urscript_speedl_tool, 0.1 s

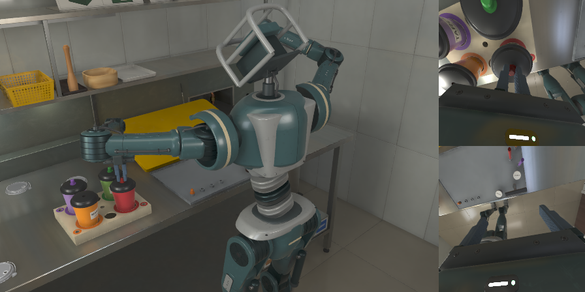R 183 467 1682, 0 100 0, 79 0 61, 110. L -381 735 1285, -1 100 1, 99 0 15, 13. Base. Camera 902, -1 43 90, 100 2 0

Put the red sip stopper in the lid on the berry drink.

speedl(in_tool([0.000, 0.000, 0.000, 0.00, 0.00, 0.00]), a=5) # right
rq_move(0) # right
speedl(in_tool([0.001, 0.001, 0.043, 0.00, 0.00, 0.00]), a=5) # left
rq_move(235) # left
set_base([0.000, 0.000, 0.00])
